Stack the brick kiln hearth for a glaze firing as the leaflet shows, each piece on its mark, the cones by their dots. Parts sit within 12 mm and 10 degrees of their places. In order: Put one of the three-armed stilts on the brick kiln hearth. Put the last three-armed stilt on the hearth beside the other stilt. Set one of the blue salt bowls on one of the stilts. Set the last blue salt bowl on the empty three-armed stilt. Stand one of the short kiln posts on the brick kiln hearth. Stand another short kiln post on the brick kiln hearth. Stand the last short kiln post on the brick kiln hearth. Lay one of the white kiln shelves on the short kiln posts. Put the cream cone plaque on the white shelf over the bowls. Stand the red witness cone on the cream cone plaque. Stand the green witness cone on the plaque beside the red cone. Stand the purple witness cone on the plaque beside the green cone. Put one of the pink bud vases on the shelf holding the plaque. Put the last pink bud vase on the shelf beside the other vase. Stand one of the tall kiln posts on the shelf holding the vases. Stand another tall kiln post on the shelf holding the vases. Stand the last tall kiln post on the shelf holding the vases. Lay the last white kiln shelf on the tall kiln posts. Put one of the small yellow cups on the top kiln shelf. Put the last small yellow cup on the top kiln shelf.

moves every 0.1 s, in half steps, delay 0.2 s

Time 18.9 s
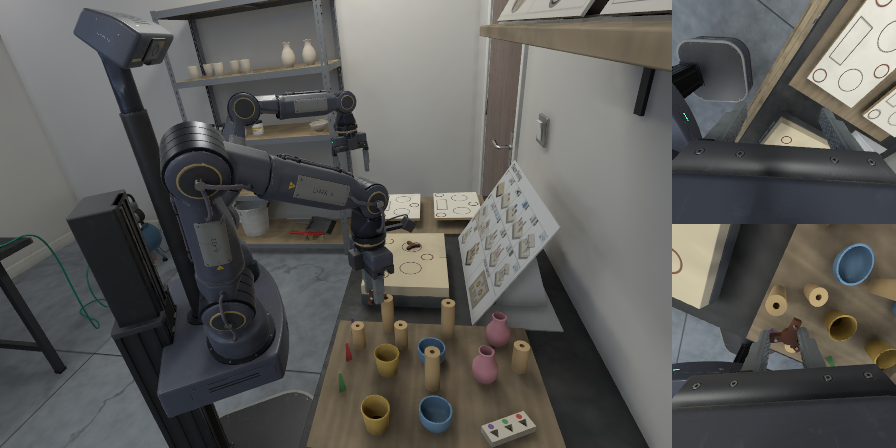C527 R503633416500600499537500407034e444539380 L498610551503599490596500528090e421545532

R558502608501504498500
R558506608501504498500
R558512608501506498500
R553528599
R547542587501504498500
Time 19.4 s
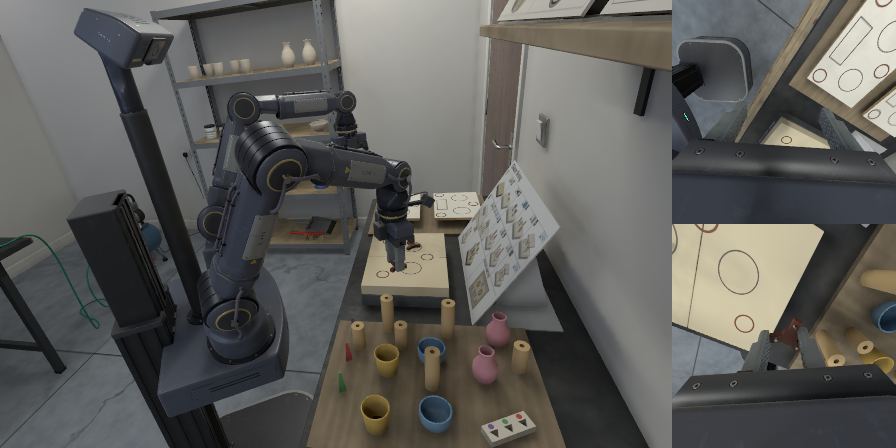C527 R519634445500600500533500406034e467545394 L498610551503599490596500528090e421545532

R530548554
R514544524
R503526505
R500508500
hold
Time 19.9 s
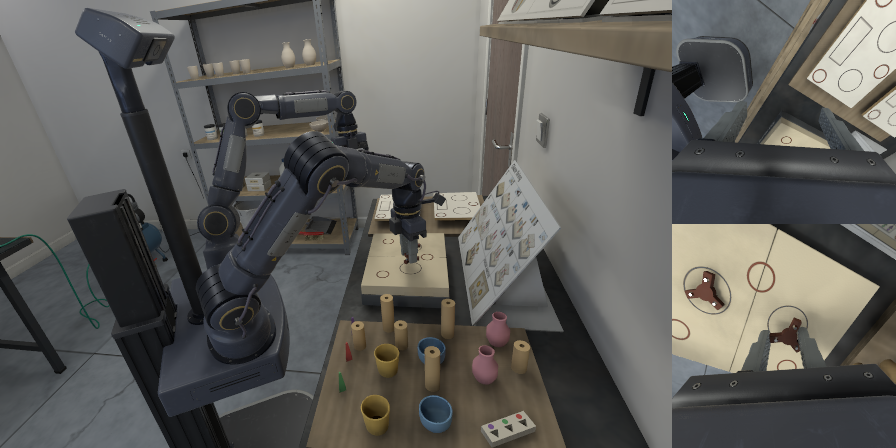C527 R529644463500600500530500405034e481554409 L498610551503599490596500528090e421545532

hold
R500512497
R498524496499500502500
R498524496
R497514497500500500516
